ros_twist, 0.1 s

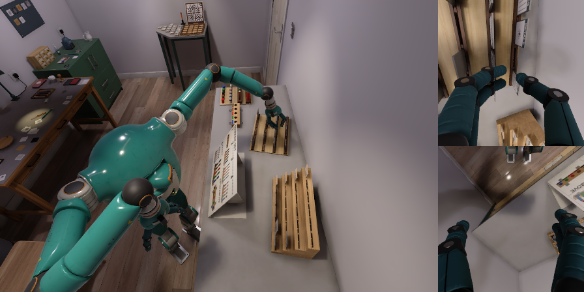R 352 -119 366, 0 0 -100, 0 100 0, 126, tips 0 -75 146, 12 74 147, -12 74 147. L 346 721 142, 35 15 -93, 84 39 38, 14, tips 0 16 146, 12 -15 147, -12 -15 147. Base. Camera 686 -172 1041, -45 48 -76, 79 61 -8

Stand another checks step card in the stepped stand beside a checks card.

right_twist: {linear: {x: 0.000, y: 0.000, z: 0.000}, angular: {x: 0.00, y: 0.00, z: 0.00}}
right_gripper: {position: 0.126}
right_thumb: {thumb_x: 0.000, thumb_y: 0.000, thumb_z: 0.000}
right_index: {index_x: 0.000, index_y: 0.000, index_z: 0.000}
right_middle: {middle_x: 0.000, middle_y: 0.000, middle_z: 0.000}
left_twist: {linear: {x: -0.123, y: 0.206, z: -0.034}, angular: {x: 0.02, y: -0.06, z: -0.04}}
left_gripper: {position: 0.014}
left_thumb: {thumb_x: 0.000, thumb_y: 0.000, thumb_z: 0.000}
left_index: {index_x: 0.000, index_y: 0.000, index_z: 0.000}
left_middle: {middle_x: 0.000, middle_y: 0.000, middle_z: 0.000}
cmd_vel: {linear: {x: 0.000, y: 0.000}, angular: {z: 0.00}}
